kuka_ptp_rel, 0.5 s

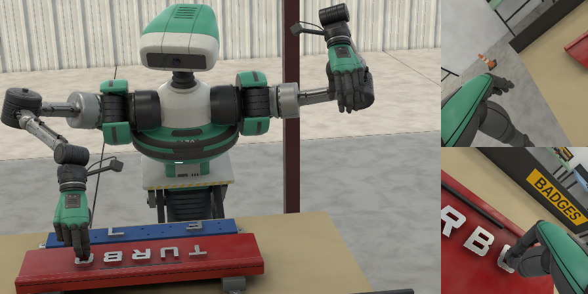R joints 130 53 -122 92 82 -52 43, 641 -273 76, 0 0 -100, 100 0 0, 0, tips 14 41 124, 23 47 124, 6 49 125, -10 42 58, -22 41 53. L joints 120 75 -58 104 89 -105 28, 447 361 333, 0 0 -100, -100 0 0, 96, tips 15 12 123, 21 -106 124, 4 -106 125, -13 -107 122, -28 -104 102. Torso joints 184. Base. Camera 2116 -98 811, -94 9 -32, 11 99 -4

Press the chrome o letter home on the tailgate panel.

R: PTP_REL {A1 -2.13, A2 -0.14, A3 -0.20, A4 -0.38, A5 -1.53, A6 1.75, A7 0.87}
R: SET_thumb({thumb_x 0.2, thumb_y 7.1, thumb_z -2.0})
R: SET_index({index_x -0.9, index_y -3.1, index_z -1.0})
R: SET_middle({middle_x -0.3, middle_y -2.7, middle_z -1.1})
R: SET_ring({ring_x 0.4, ring_y -0.3, ring_z 0.5})
R: SET_little({little_x -0.2, little_y -0.2, little_z 0.9})
L: PTP_REL {A1 0.03, A2 -0.53, A3 -0.12, A4 -0.43, A5 -0.28, A6 -0.07, A7 0.00}
